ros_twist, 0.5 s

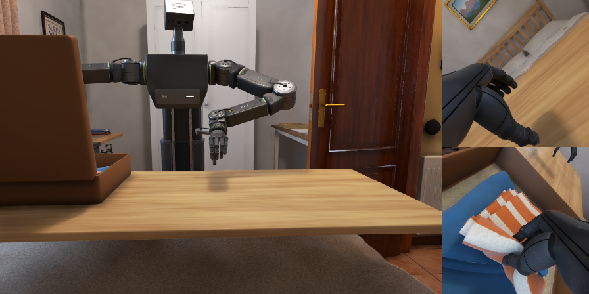R 457 -442 892, 0 -10 -100, 0 100 -10, 6, tips 13 29 104, 18 49 106, 1 47 106, -11 43 103, -23 40 92. L 478 150 893, 42 -1 -91, -91 5 -42, 69, tips 12 2 104, 18 -80 105, 3 -80 105, -11 -80 103, -24 -81 89. Base. Camera 1470 128 1090, -99 4 -15, 5 100 0

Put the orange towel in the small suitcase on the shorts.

right_twist: {linear: {x: -0.001, y: -0.025, z: -0.009}, angular: {x: -0.01, y: -0.01, z: 0.00}}
right_gripper: {position: 0.000}
right_thumb: {thumb_x: 0.000, thumb_y: 0.000, thumb_z: 0.000}
right_index: {index_x: 0.000, index_y: 0.000, index_z: 0.000}
right_middle: {middle_x: 0.000, middle_y: 0.000, middle_z: 0.000}
right_ring: {ring_x: 0.000, ring_y: 0.000, ring_z: 0.000}
right_little: {little_x: 0.000, little_y: 0.000, little_z: 0.000}
left_twist: {linear: {x: 0.000, y: 0.000, z: 0.000}, angular: {x: 0.00, y: 0.00, z: 0.00}}
left_gripper: {position: 0.070}
left_thumb: {thumb_x: 0.000, thumb_y: 0.000, thumb_z: 0.000}
left_index: {index_x: 0.000, index_y: 0.000, index_z: 0.000}
left_middle: {middle_x: 0.000, middle_y: 0.000, middle_z: 0.000}
left_ring: {ring_x: 0.000, ring_y: 0.000, ring_z: 0.000}
left_little: {little_x: 0.000, little_y: 0.000, little_z: 0.000}
cmd_vel: {linear: {x: 0.000, y: 0.000}, angular: {z: 0.000}}
